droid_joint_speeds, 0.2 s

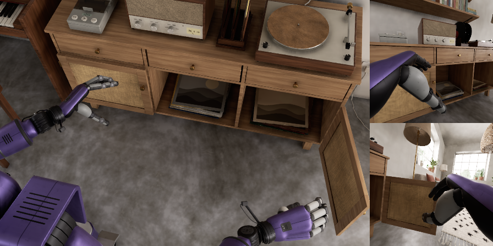R joints -8 43 12 68 110 32 -23, 589 -1133 463, 67 -42 -61, 8 -77 63, 75, tips 27 31 218, 36 132 219, 7 133 219, -22 133 212, -48 137 191. L joints 32 9 -45 82 -10 -12 69, 861 -129 546, 36 -71 -60, -85 2 -53, 168, tips 26 19 216, 37 -183 218, 7 -183 219, -22 -184 212, -49 -181 180. Torso joints 271. Camera -114 -808 2130, 51 15 -85, 24 -97 -3

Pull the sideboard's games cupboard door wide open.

done
